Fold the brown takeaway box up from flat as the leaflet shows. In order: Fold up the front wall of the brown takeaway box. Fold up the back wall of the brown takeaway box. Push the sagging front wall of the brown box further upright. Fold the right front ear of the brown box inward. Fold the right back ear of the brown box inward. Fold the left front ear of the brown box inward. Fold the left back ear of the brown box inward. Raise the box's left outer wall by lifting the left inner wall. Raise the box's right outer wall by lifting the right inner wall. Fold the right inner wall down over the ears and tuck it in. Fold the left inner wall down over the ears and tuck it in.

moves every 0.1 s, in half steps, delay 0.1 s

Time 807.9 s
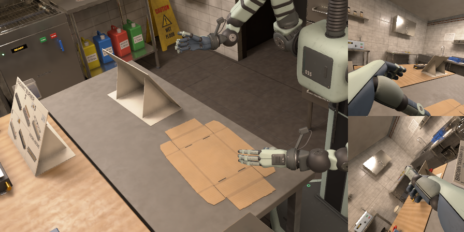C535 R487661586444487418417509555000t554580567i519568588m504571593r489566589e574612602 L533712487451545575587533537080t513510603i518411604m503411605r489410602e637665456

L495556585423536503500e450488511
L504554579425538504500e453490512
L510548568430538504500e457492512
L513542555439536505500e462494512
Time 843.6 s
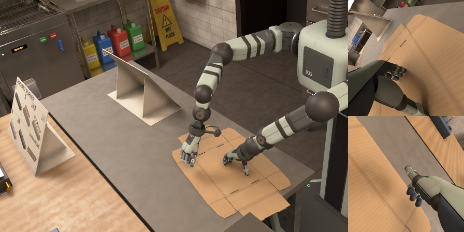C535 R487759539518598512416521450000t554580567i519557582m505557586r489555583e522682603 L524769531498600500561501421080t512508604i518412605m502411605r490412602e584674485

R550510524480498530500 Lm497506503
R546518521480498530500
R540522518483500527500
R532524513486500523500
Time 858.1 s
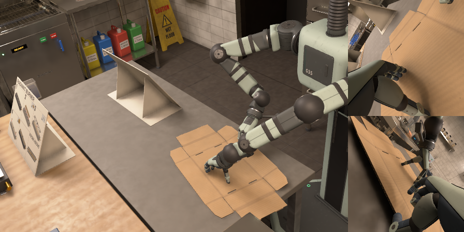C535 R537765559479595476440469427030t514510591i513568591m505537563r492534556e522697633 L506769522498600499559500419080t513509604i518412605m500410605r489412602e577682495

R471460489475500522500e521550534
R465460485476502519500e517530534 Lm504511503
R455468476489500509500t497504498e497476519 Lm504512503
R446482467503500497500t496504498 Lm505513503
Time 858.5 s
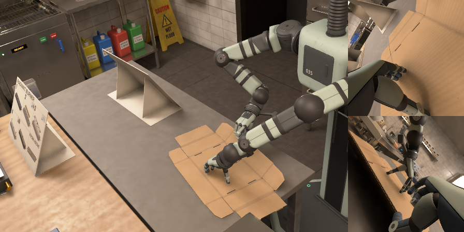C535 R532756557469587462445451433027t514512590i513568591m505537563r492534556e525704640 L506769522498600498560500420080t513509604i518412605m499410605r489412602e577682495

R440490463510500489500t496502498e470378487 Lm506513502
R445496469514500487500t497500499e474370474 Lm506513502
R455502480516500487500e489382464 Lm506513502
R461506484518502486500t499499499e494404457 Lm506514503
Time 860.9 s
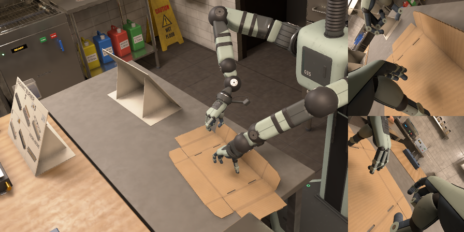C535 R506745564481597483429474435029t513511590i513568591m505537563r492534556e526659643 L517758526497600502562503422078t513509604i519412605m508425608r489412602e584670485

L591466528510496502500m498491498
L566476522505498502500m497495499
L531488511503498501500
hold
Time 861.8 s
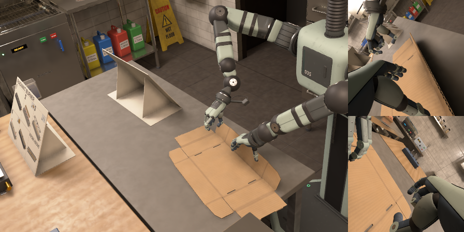C535 R506745564481597483429474435029t513511590i513568591m505537563r492534556e526658644 L533752531495600507565509424080t513509604i518412605m503412605r489412602e595661476

R509496501
hold
hold
hold
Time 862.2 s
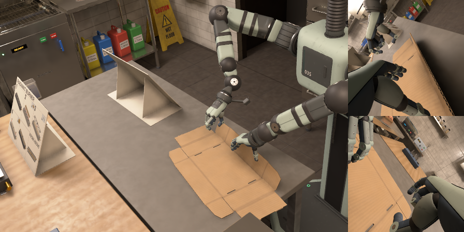C535 R507744564481597483429474435029t513511590i513568591m505537563r492534556e526658644 L533751531495600507565509424080t513509604i518412605m503412605r489412602e595661476

Rt503501501i500502501
Rt521511504i500514504m500501512r500500504
Rt539528499i502533502m498521536r499505525
Rt543546487i505541496m498564539r496537544
Rt527556474i507534490m499589512r491574532
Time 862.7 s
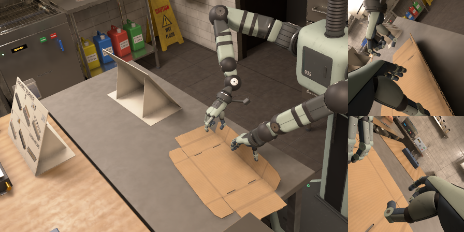C535 R507744564481597483429474435031t549532592i514597595m503554598r491537580e526658644 L533751531495600507565509424080t513509604i518412605m503412605r489412602e595661476

Rt499554470i507519490m501574489r493582504
Rt489537478i506509493m501538480r499558483
Rt489519488m500507494r501519489
Rt494506497i501490506m500492506r501501499
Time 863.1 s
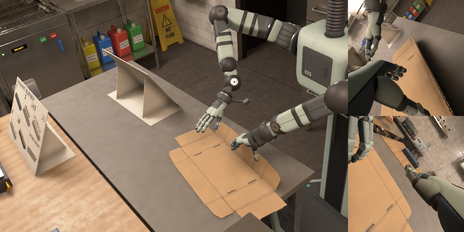C535 R507744564481597483429474435025t553584563i521617585m504626588r484617587e526658644 L533752531495600507565509424080t513509604i518412605m503412605r489412602e595661476

Rt500498503i498469511m500473513r502484509
Rt502497503i497458506m500456508r503466509
Rt505494504i498464499m500457500r504456502
Rt502497503i499478493m500470493r503465495
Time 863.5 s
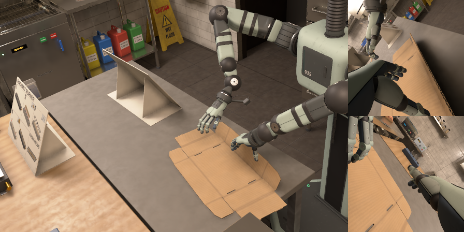C535 R507744564481597483429474435000t552583565i520577593m504584599r488585596e526658644 L533752531495600507565509424080t513509604i518412605m503412605r489412602e595661476

Rt502497502r501482494
Rr500494496
Rr500497498
R489504490502502499500
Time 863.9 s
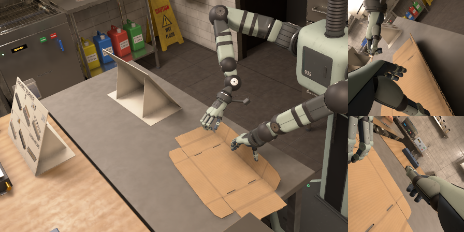C535 R507744564481597483429474435000t554581567i519568588m504571594r489567590e526658644 L533752531495600507565509424080t513509604i518412605m503412605r489412602e595661476

R459518470501506497500e485510454
R434530452503510497500e479518431
R422536445505514496500e479522415
R418534442503514497500e482528414
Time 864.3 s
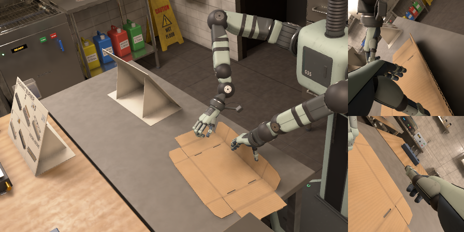C535 R497749557482597486425477438000t554581566i519568588m504571593r489566589e524660635 L533752531495600507565509424080t513509604i518412605m503412605r489412602e595661476

R418534442503514497500e488536416
R420534445503514497500e492544421 L513502505
R420536445503512497500 L530510513
R426542449504510494500 L541516519
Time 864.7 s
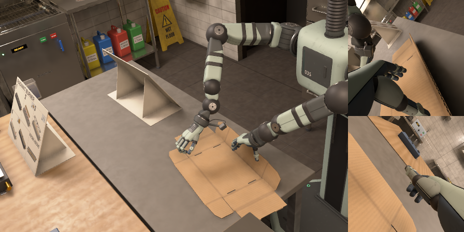C535 R479757545484598490418481446000t554580566i519568588m504571593r489566589e521667618 L534752531495600507565509424080t513509604i518412605m503412605r489412602e595661476

R438554462504506494500 L538520516
R457560477504504494500 L529520511
R480558493504500494500 L524520511
R496542500505500496500 L519516509e501516493
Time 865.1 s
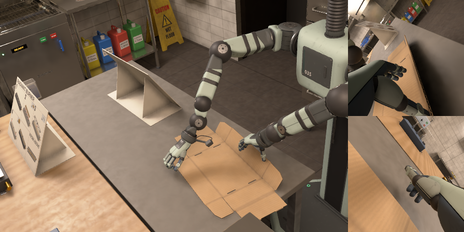C535 R467769537489599494415488449000t554580566i519568588m504571593r489566589e522679603 L541756534495600507565509424080t512509604i518412605m503412605r489412602e595662475

R503520501
R503504501500500500500
Lt501500500
Rm501500500
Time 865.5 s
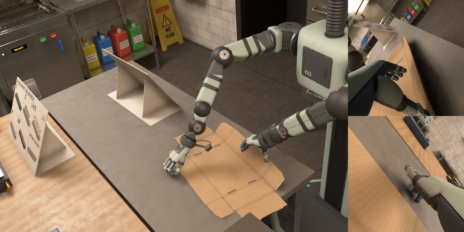C535 R467773537491599495415490449000t554580566i519568588m504571593r489566589e523684600 L543758535495600507565509424080t512509604i518412605m503412605r489412602e596664474

hold
hold
L502500504
hold
hold
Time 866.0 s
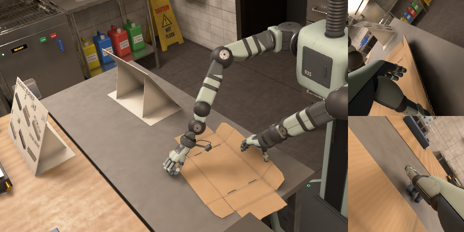C535 R467773537491599495415490449000t554580566i519568588m504571593r489566589e523684600 L543758535495600507564509424080t512509604i518412605m503412605r489412602e595664474

Rm500499501
hold
Ri500496499r500496499 L503500501t501499500
Ri500489494r501489494 L505504502
Ri500495496m500494496r500495496 L511508504
Rt498501500i500495497m500492495r500495497 L511510504
Rt497501500i500495497m500492495r500495497 L511510504t501500500
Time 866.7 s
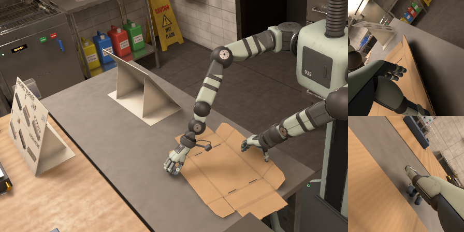C535 R467773537491599495415490449000t554580566i519560583m504568591r489558584e523684600 L544759536495600507564509424080t513508604i518412605m503412605r489412602e595665474

Rt495502500i500494496m500492496r500494496 L509508505
R503496501t495502499i500495496m500493496r500495496 L509506505
Rt503499501i500501501m500497499r500501500 L505504502t501500499
Rr500502502 L503502501t501499499
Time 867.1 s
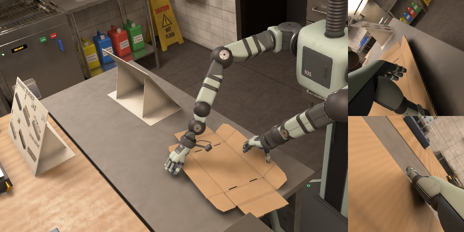C535 R467773537491599495415490448000t550582566i519555580m504559586r489553581e523684600 L545761537495600507564509424080t513508603i518412605m503412605r489412602e595666474

Lt501498500
Rt501499500 Lt502496501
Lt501496501
hold
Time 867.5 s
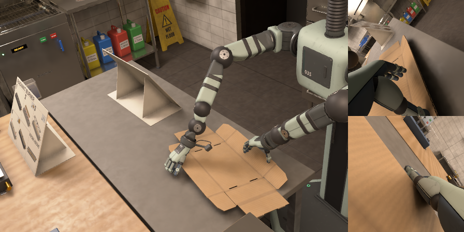C535 R467773537491599495415490449000t554581567i519557582m504558587r489554582e523684600 L545761536495600507564509424080t513508603i518412605m503412605r489412602e595666474

R501498502 L501498502
R497500503 L499496503501500502500
R496500506 L497494503502500504500
R500500504
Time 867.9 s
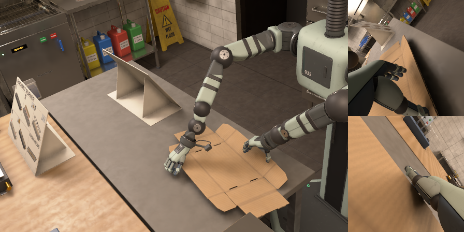C535 R467773538491599495415490449000t554580567i519557582m504558587r489555583e523684600 L545761537494600507564509424080t513505603i518412605m503412605r489412602e595666474

hold
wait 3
R501498502
hold
hold
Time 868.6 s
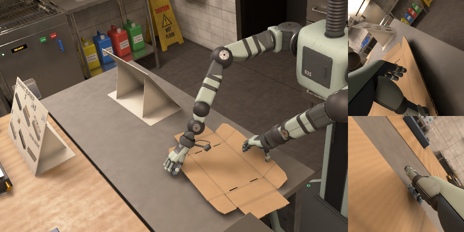C535 R466774538491599495415490449000t554580567i519557582m504558587r489555583e523684601 L545760537493599508564510424080t513505603i518412605m503412605r489412602e595666474

hold
Lt500499500
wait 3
R506498504499500498500 L503502501
R509500507501500497500 L503504503
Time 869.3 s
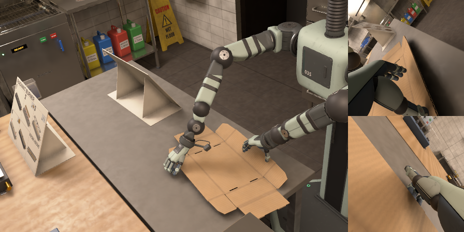C535 R466774538491599495415490449000t554580567i519557582m504558587r489555583e523684601 L545760537493599508564510424080t513505603i518412605m503412605r489412602e595666474

R517500508504500494500
R523498512506500493500 L503502501
R528496514505500491500
R528496514503500492500
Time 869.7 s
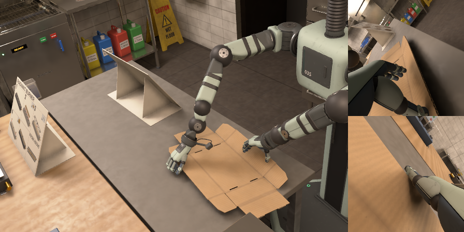C535 R470774540495600498415495448000t554580567i519557582m504558587r489555583e522683601 L545761537493599508564510424080t513505603i518412605m503412605r489412602e595667474

R519496509502500495500
hold
R503498501
hold
hold
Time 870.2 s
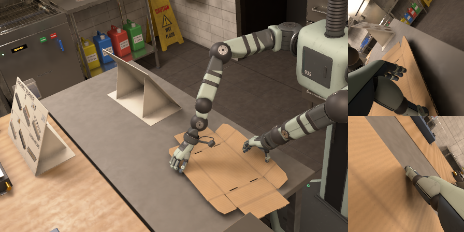C535 R473773542499600499414498448000t554580567i519557582m504558587r489555583e522680603 L545761537493599508564510424079t513504603i518412605m503412605r489412602e595667474

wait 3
Lt501500500
L500496500
L491486495
L478474490
L464470483500500500500t500502501
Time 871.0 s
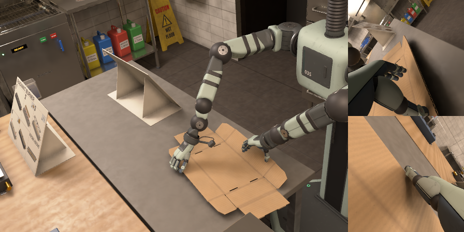C535 R473774541499600499414498448000t554580567i519557582m504558587r489555583e522680603 L543759536493599508564510424079t514504603i518412605m503412605r489412602e595665474

L450474476497500499500t499504501
L433494466494502496500
L420512461492504492500
L419526459490504491500
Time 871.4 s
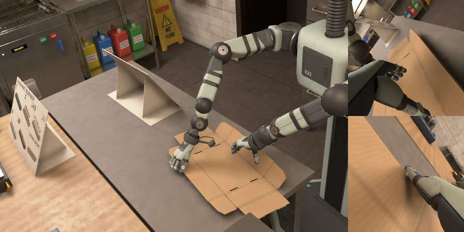C535 R473773541499600499414498448000t554580567i519557582m504559587r489555583e522680603 L531756530496600505564507423080t513509604i518412605m503412605r489412602e593663477

L427532462491504493500
L455542476494502496500
L484550487
L501550493496500500500
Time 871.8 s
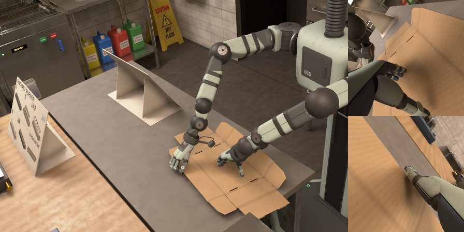C535 R473774542499600499415498448000t554580567i519557582m504558587r489555583e522680603 L518764523501600500562500422080t513508604i518412605m503412605r489412602e584670485

R504494500 L506540493495500498500
R508474503504500494500 L507528495494500496500m500501500
R516452506507500486500i499499499r500499499
R529438511509500485500 Lm499502502
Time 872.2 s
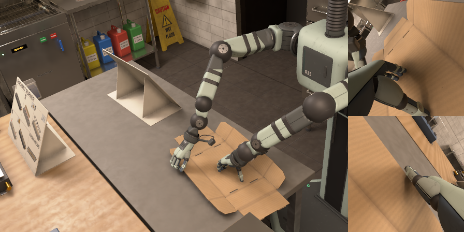C535 R474771542502600501415502448000t554580567i519558583m504559587r489556584e522679603 L518769523500600499562499421080t513508604i518412605m504411603r489412602e583674486

R543436519508500488500i499498498r500498498
R557450526503500497500i500497498 Lm498502503
R565470531496500506500r501497497 Lm498503503
R564494533490500517500e494486553 Lm498503503
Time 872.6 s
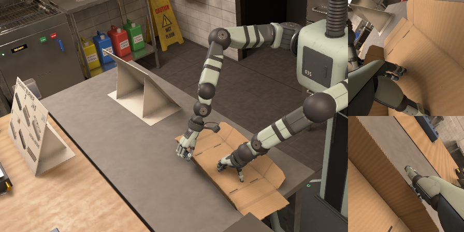C535 R484760547508600504415509448000t554580567i518558583m504559587r489556584e522668608 L518769522499600499562500421080t513509604i518412605m505411604r489412602e583675486

R558514529485500526500i500497498 Lm498503503
R547524523485500526500 Lt500501500m498504503
R533524516488500523500
R519518509493500514500 Lm497504503
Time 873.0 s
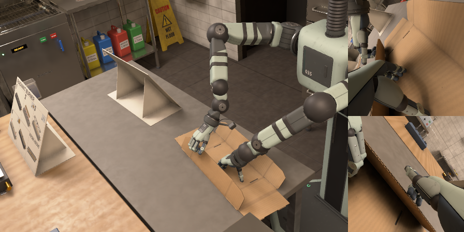C535 R493761551490599494415489448000t554580567i519557582m504559587r490554582e521666617 L518769523499600499562500421080t513509604i518412605m504411605r489412602e583675486

Ri501498499
hold
Rr499498500 Lm498504503
R503502503500500500500i500498500 Lr499499500
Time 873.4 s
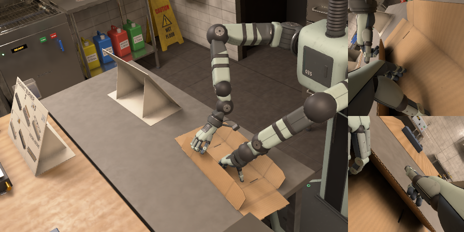C535 R494762552486599492416484449000t554580567i519556581m504559587r490554581e521668618 L518769523499600500561501421080t513509604i518412605m503411605r490413602e583675486

R503472501497498503500 Lt500499500
R503440503495494509500 Lm498505503
R525430522494482511500i500501501r500500501
R549436542493470509500r500502501e516466602
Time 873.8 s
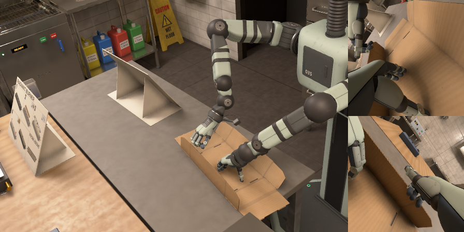C535 R497752553481598488420478444000t554580567i519555581m504559587r489553582e522661624 L518769523499600500561501421080t513508604i518412605m504412606r489412602e583675486

R560448553493466505500e521484619
R553460547493468505500
R533478527497480503500
Lm498505501
